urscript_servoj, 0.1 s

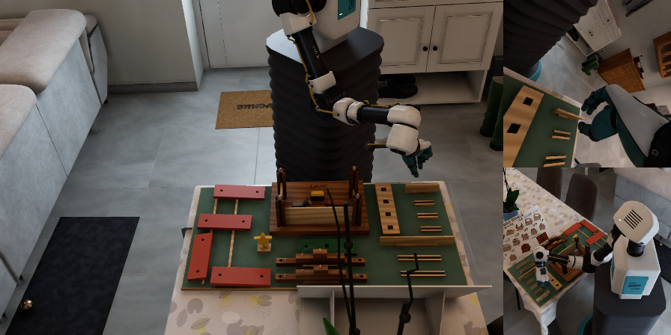R joints 25 2 86 46 -110 -109, 476 -128 127, 27 15 -95, -47 88 0, 21, tips 15 29 124, 23 65 125, 7 64 125, -10 40 66, -21 39 60. Torso joints 440. Base. Camera 1121 -1241 1254, -60 45 -66, 66 75 -9
servoj([0.4314, 0.0379, 1.5070, 0.7970, -1.9122, -1.8980])
rq_move(200)
set_thumb([0.015, 0.029, 0.124])
set_index([0.023, 0.065, 0.125])
set_middle([0.007, 0.064, 0.125])
set_ring([-0.010, 0.040, 0.066])
set_little([-0.021, 0.039, 0.060])
set_torso([0.440])
set_base([0.000, 0.000, 0.0000])

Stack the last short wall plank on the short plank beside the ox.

servoj([0.5250, -0.0288, 1.2761, 0.7127, -1.9271, -2.1671])
set_middle([0.006, 0.065, 0.125])
set_ring([-0.010, 0.040, 0.065])
set_base([0.000, 0.000, 0.0005])
